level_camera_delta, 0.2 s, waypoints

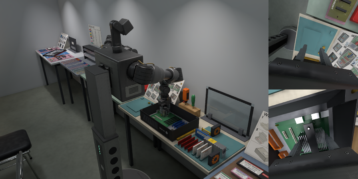R 199 998 1685, 0 100 0, 83 0 56, 70. L -64 822 1916, 0 100 0, 78 0 62, 43. Base. Camera 1054, -3 42 91, 100 7 0

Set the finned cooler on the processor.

R501500501501501501490 L500500500500501500500 B500500500
